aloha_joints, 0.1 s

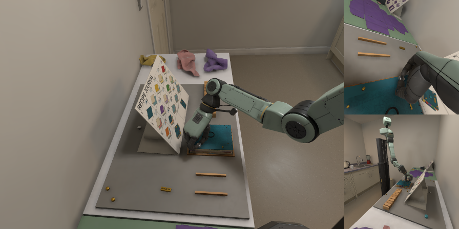R joints 45 23 64 38 -89 -94, 530 -265 51, 2 2 -100, 67 74 3, 5, tips 22 38 128, 24 71 131, 8 53 83, -13 50 74. Torso joints 829. Base. Camera 499 372 817, 15 -73 -67, -99 -12 -8
[0.780, 0.398, 1.121, 0.671, -1.556, -1.633, 0.04, 0.022, 0.038, 0.128, 0.024, 0.071, 0.131, 0.008, 0.053, 0.083, -0.013, 0.050, 0.074, 0.829, 0.000, 0.000, 0.000]

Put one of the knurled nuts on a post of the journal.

[0.780, 0.397, 1.121, 0.671, -1.557, -1.635, 0.01, 0.023, 0.040, 0.128, 0.025, 0.068, 0.129, 0.008, 0.053, 0.083, -0.013, 0.049, 0.074, 0.828, 0.000, 0.000, 0.000]
